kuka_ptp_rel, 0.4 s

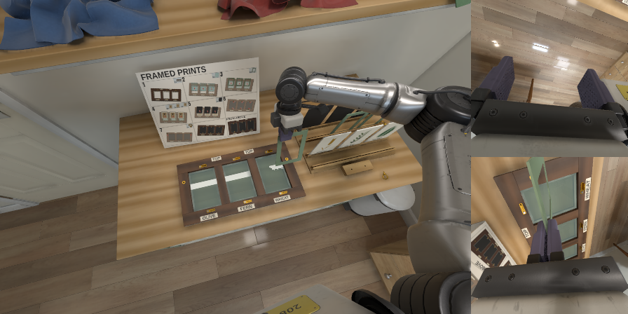R joints 78 53 -89 105 97 -96 -31, 450 -280 1002, -34 1 -94, -93 12 33, 1. L joints 35 131 -11 139 134 -84 29, 220 380 1282, 0 0 -100, 0 -100 0, 94. Torso joints 476. Base. Head -20 66. Camera 216 -20 1522, 38 -14 -91, -34 -94 0

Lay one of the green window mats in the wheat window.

R: PTP_REL {A1 -4.53, A2 -8.97, A3 -1.10, A4 -5.93, A5 11.03, A6 -5.03, A7 4.81}
R: GRIP(0.0)
L: PTP_REL {A1 -0.06, A2 0.00, A3 0.06, A4 0.07, A5 0.04, A6 0.09, A7 0.08}
